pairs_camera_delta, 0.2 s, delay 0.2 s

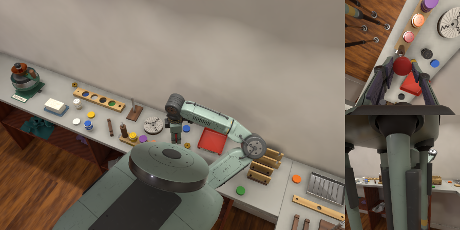R 15 105 1440, 2 61 79, -9 -79 61, 41. Base. Camera 1405, -1 -60 -80

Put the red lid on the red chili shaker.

position x=-56 y=+10 z=+43 rotation rx=+0.3 ry=-0.2 rz=+0.4 grip=-5 | base forward=+0 left=+0 turn_left=+0.0
